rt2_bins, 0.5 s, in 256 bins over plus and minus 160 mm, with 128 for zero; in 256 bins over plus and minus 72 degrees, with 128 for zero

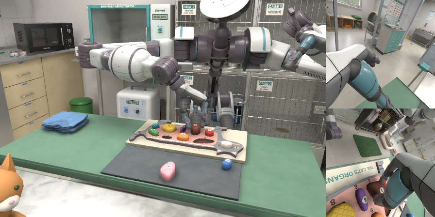R 589 -120 59, 29 11 -95, -35 94 0, 21, tips 21 28 153, 23 84 155, 9 56 78. L 650 252 311, 61 -43 -66, -61 -79 -5, 119, tips 21 13 152, 30 -130 154, 6 -130 154. Camera 1588 -154 473, -94 -9 -33, -10 99 0

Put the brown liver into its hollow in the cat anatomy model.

0 128 128 121 128 128 128 241 129 128 129 128 128 128 128 128 128 128 128 128 128 128 128 0 128 128 128 128 128 128 128 128 128
